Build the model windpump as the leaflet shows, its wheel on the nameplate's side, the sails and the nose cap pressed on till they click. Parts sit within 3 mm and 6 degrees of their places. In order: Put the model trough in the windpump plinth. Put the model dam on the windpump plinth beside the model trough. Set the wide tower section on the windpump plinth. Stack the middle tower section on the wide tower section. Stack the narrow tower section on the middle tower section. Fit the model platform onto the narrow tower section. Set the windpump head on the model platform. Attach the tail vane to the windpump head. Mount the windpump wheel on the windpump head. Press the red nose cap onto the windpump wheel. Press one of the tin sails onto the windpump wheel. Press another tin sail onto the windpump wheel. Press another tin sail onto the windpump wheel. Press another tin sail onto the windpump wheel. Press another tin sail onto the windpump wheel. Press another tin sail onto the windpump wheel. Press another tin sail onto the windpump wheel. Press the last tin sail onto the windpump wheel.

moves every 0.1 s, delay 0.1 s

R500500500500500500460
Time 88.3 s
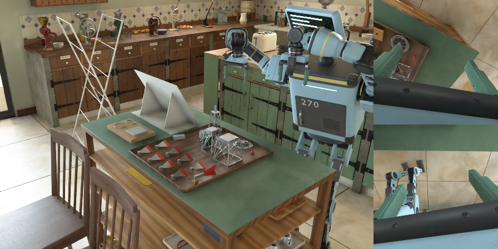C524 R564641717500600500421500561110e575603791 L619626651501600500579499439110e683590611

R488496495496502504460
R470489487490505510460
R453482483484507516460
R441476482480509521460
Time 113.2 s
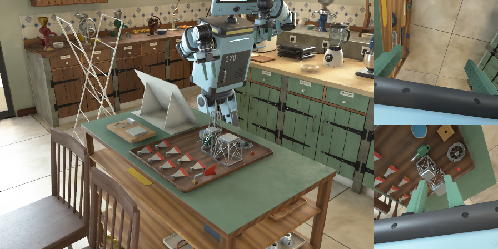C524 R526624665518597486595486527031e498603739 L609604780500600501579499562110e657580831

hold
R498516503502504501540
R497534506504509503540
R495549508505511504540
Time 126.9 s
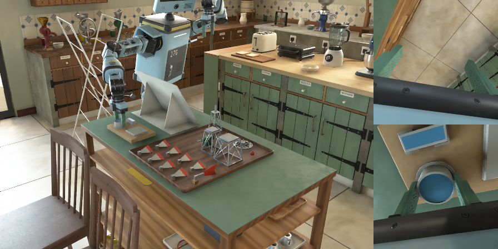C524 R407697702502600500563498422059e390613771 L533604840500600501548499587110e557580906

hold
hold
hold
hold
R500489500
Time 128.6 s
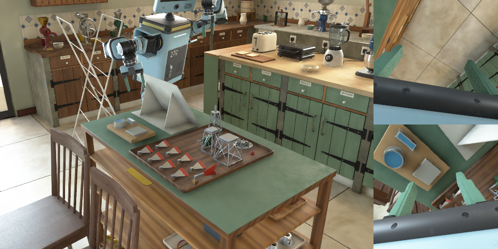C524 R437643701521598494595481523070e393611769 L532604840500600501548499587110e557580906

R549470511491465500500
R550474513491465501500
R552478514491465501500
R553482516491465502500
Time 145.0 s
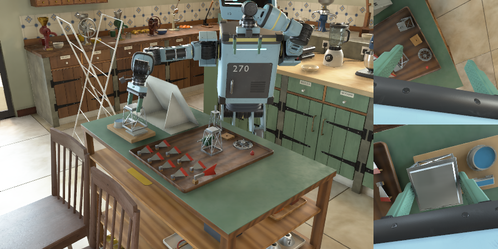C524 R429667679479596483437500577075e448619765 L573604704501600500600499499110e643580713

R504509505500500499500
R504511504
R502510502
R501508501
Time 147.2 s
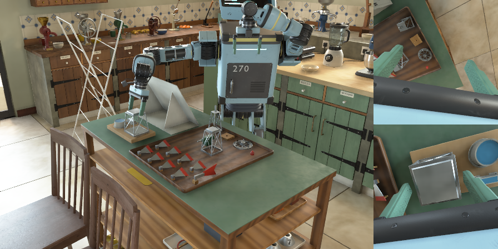C524 R432669682480596483437501577091e448619767 L573604704501600500600499499110e643580713

R535465477504499498500
R546473467505500498500
R553482463505500498500e523494451
R556487464503499499500
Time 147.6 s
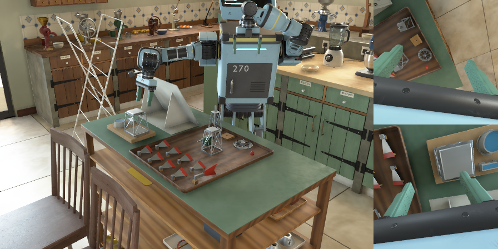C524 R448656671484598489436498577081e455617750 L573604704501600500600499499110e643580713

R558491467502499499500
R560494471502500499500
R562497473
R563500475
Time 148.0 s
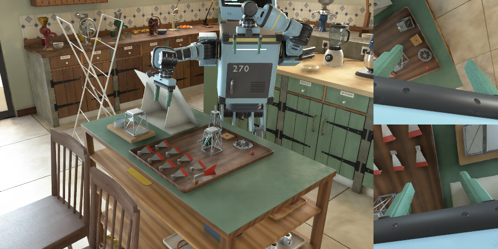C524 R474652658485599493435496576081e467615733 L573604704501600500600499499110e643580713

R563502477
R564503479499499500500
R565506481497499501500
R564508482496500502500
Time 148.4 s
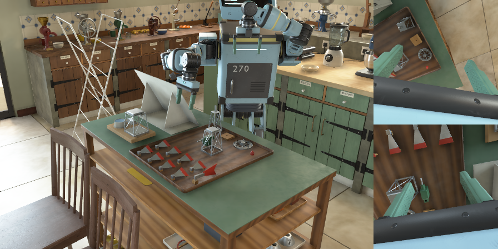C524 R498653649485599493435496576081e478616723 L573604704501600500600499499110e643580713

R562514482495501502500
R557519482494501502500
R539525484495500502500
R520526488496500501500
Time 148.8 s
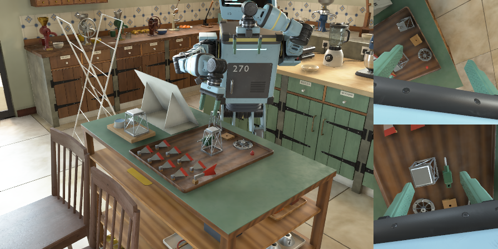C524 R527660641482597486436499577081e497619712 L573604704501600500600499499110e643580713

R506518494
R501506498499500500500
hold
R500500500
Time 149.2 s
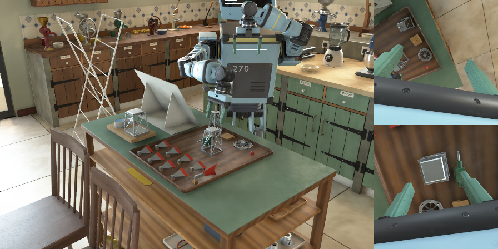C524 R530666638481597483436501577081e499621712 L573604704501600500600499499110e643580713

R499502499
R496512495
R494521491500501500500
R494524492
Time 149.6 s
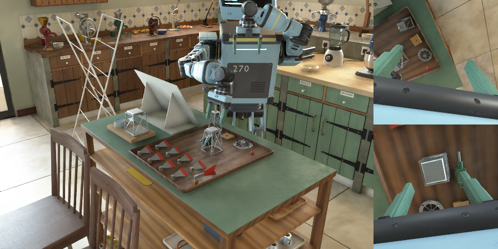C524 R529668637481597483436501577081e500622712 L573604704501600500600499499110e643580713

R496521494
R496519496
R496518498
R498511499
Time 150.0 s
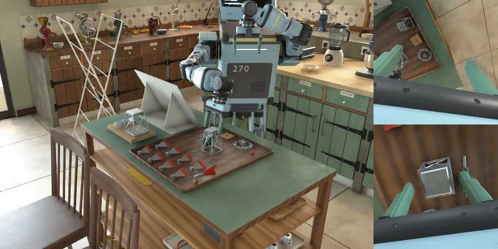C524 R527678634481597483437501577081e502627711 L573604704501600500600499499110e643580713

hold
hold
R500500500499500500460
R500500500500500500460
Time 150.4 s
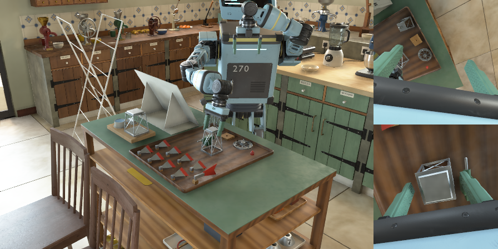C524 R527680634481597483437501577081e502627712 L573604704501600500600499499110e643580713

R499500500500500500460
R500500500500500500460
R500500500500500500490
R500500500500500500490
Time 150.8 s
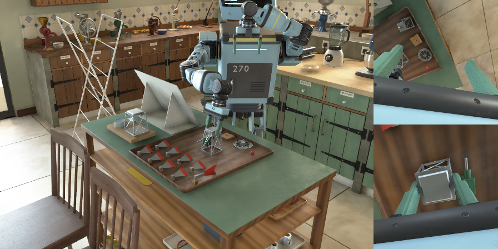C524 R526680634481597483437501577055e502627712 L573604704501600500600499499110e643580713

R500500500500500500490
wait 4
R500491500
R499480500
R498465500499501498500
R494455503498501497500
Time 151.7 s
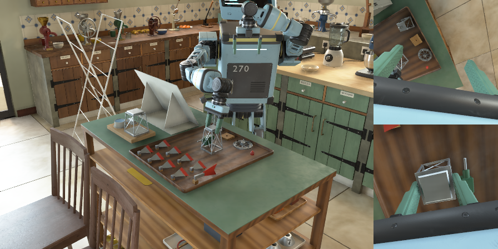C524 R526675634481597483437501578055e500623712 L573604704501600500600499499110e643580713

R483450508497502495500
R470453512496502494500
R456462516496502495500
R449471518497501496500
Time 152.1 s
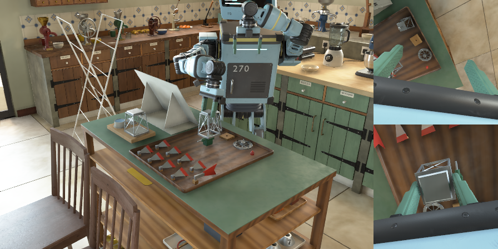C524 R517654638488597478439510579055e486616718 L573604704501600500600499499110e643580713

R445479520499501497500
R444483521500501498500
R443485522
R443487523
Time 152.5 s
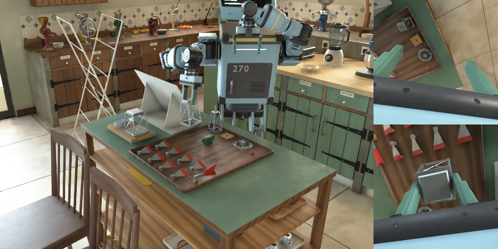C524 R493646646491597476441514579055e470614730 L573604704501600500600499499110e643580713

R442488524
R442489525501500501500
R443490527502499502500
R443491528502499503500
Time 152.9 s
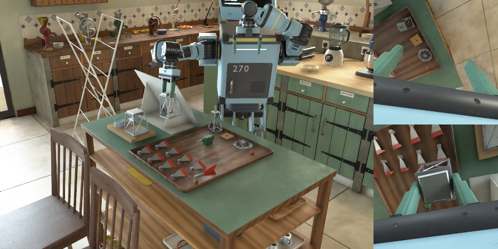C524 R471641656490597476440514579055e461613740 L573604704501600500600499499110e643580713

R444490530502499503500
R445491532503499504500
R446494533503499505500
R450499533504499505500
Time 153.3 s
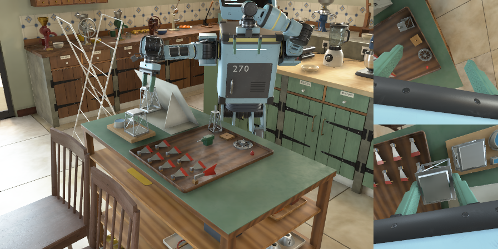C524 R444637670486597480438507578055e452612754 L573604704501600500600499499110e643580713

R463508527503499504500
R478515518
R490512509501500501500
hold
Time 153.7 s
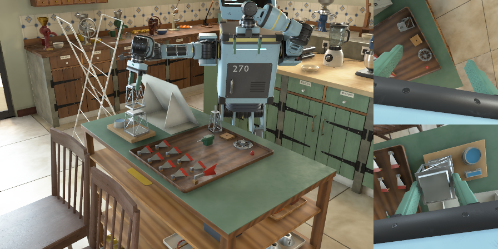C524 R430641680481597482437502578055e449613762 L573604704501600500600499499110e643581713

hold
hold
R501503502
R502507503499499501500
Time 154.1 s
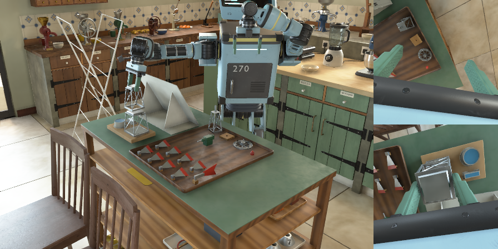C524 R430641680481597483437501578055e449613762 L573604704501600500600499499110e643580713

R502508502
R501507501
R501507500
R500507500
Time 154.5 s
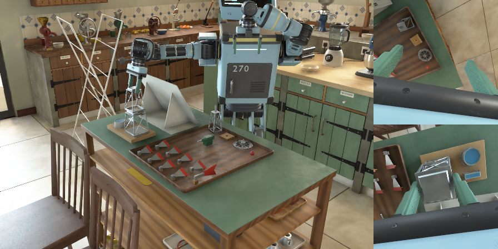C524 R430645681480596482436501577055e448614764 L573604704501600500600499499110e643580713

R500506500
R500506500
R500504500
hold
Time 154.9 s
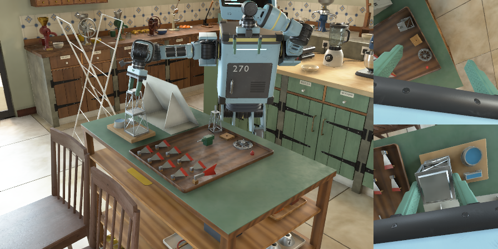C524 R430648681480596482436501577055e448615765 L573604704501600500600499499110e643580713

hold
R500501500500500500517
hold
hold
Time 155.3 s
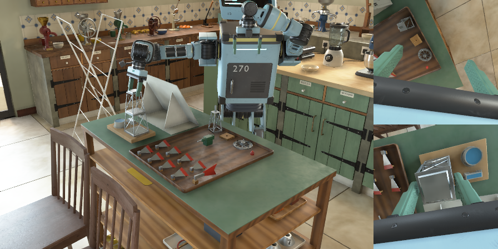C524 R431648681480596482436501577069e448615765 L573604704501600500600499499110e643580713

hold
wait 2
R502490502
R505479504500501500500
R511469503499505500500
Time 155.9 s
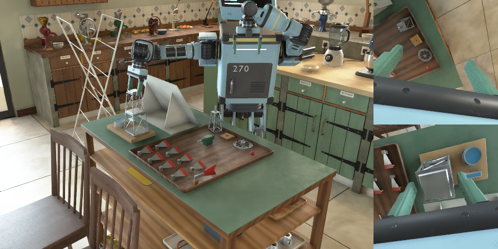C524 R431644682480596482437501577072e448614765 L573604704501600500600499499110e643580713

R520464501497510499462
R536466496495518497500
R550473492494524496500
R558481493494526495500
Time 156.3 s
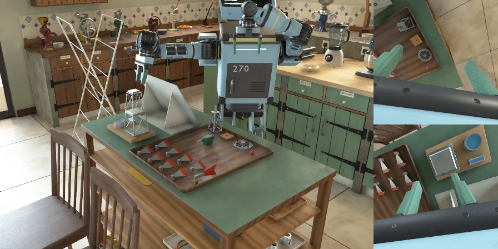C524 R446630681479596481458509590038e450611760 L573604704501600500600499499110e643580713

R561488497493526494500e507495484
R562494502493527493500e506496487
R562498507494527492500e506494488
R561504511495526490500e505494491
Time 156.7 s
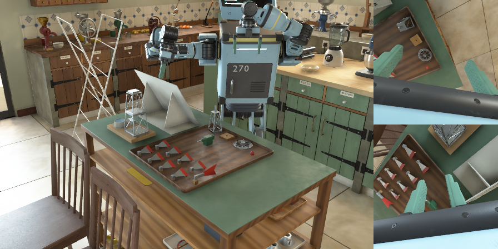C524 R472627682480596480497520598034e453609754 L573604704501600500600499499110e643581713

R561506514495526489500e504490494
R561510518496526489500
R560514520497526488500
R558518520497526487500
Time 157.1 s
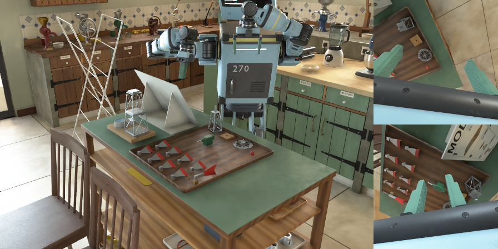C524 R498630689488597480537524590034e455607750 L573604704501600500600499499110e643580713

R556523520498526486500
R555529520499525486500e506506489
R552534518500525485500
R546541513501525485500
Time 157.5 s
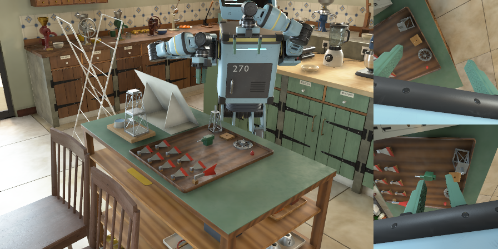C524 R518640696497598480567517572034e457609746 L573604704501600500600499499110e643580713

R539546508501522485500
R527542503501516489500
R515533500501509493500
R507519499501504497500
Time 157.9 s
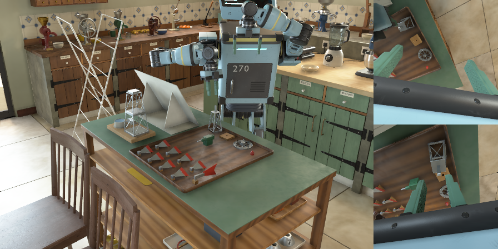C524 R533659699510598481587501549034e460618742 L573604704501600500600499499110e643580713

hold
hold
hold
R502511494500501499500
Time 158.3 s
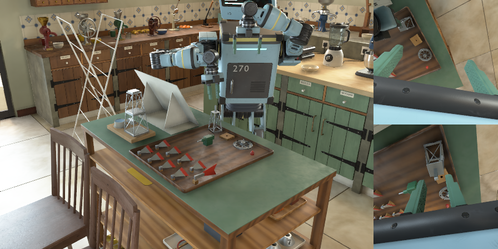C524 R534660699510598481588500548034e460619742 L573604704501600500600499499110e643580713

R504521489
R504524490
R503521494500500500500
R503519497
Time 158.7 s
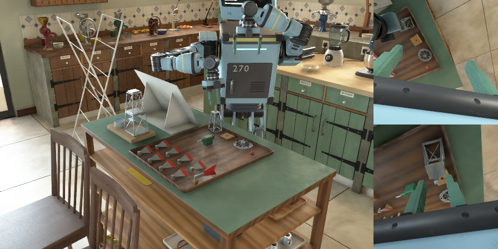C524 R535668695511598481588500547034e461622740 L573604704501600500600499499110e643580713

R502517498
R501511498
hold
hold
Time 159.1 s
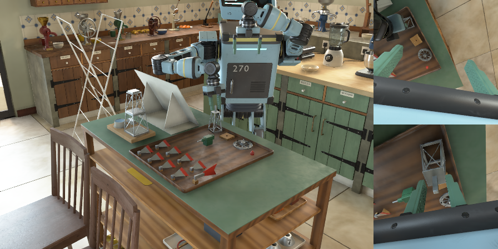C524 R536674694511598481588499547034e462625740 L573604704501600500600499499110e643580713

R500500501500500500466
hold
R500500500
hold
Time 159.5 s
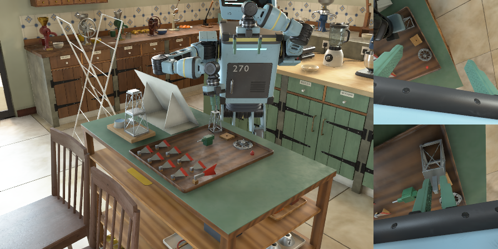C524 R536674694511598481588499547007e462625740 L573604704501600500600499499110e643580713

hold
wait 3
R500490500
R499479499500501500500
R496465495500505503500
